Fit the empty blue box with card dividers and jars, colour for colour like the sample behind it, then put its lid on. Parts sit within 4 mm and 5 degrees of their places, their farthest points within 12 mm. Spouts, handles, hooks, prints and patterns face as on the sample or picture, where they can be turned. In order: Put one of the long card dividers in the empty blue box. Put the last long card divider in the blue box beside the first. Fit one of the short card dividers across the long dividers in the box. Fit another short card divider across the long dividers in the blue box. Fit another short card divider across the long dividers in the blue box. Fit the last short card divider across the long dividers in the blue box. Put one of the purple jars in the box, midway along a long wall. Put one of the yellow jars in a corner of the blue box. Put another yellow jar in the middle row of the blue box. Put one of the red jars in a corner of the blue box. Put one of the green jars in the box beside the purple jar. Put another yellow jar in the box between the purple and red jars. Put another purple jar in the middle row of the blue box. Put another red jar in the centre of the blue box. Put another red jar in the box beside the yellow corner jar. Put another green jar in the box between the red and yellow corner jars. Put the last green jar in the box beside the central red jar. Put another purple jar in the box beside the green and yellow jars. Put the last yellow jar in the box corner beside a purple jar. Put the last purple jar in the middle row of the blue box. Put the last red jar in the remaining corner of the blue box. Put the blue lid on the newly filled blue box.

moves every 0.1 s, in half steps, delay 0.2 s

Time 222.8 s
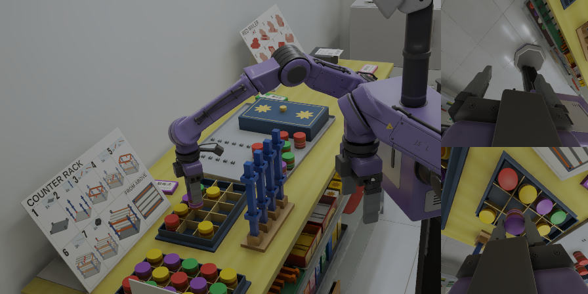C531 R457739585500600500466500594042e532650601 L553682479500600500480500598094e618662440

R500570500
R500572500
R500562500
R500542500500500500500
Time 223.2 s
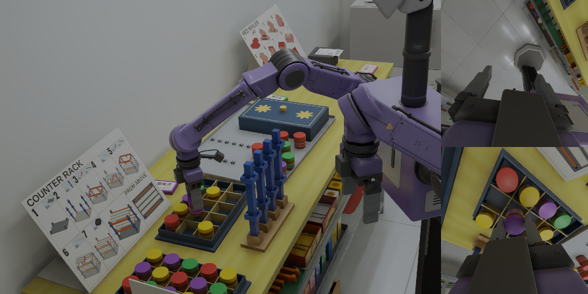C531 R457746585500600500466500594042e530654600 L553682479500600500480500598094e618662440

R500524500500500500510
R500512500
R500504500
hold
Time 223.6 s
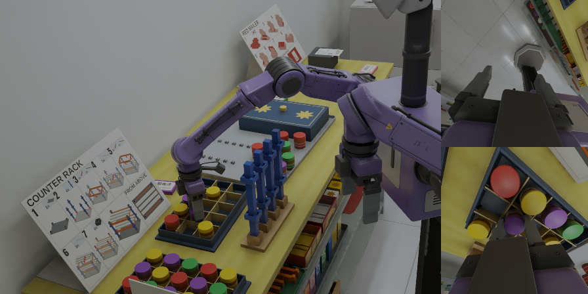C531 R457755585500600500466500594051e528658600 L552682479500600500480500598094e618662440

hold
hold
R500486500
R501470502
R504444507
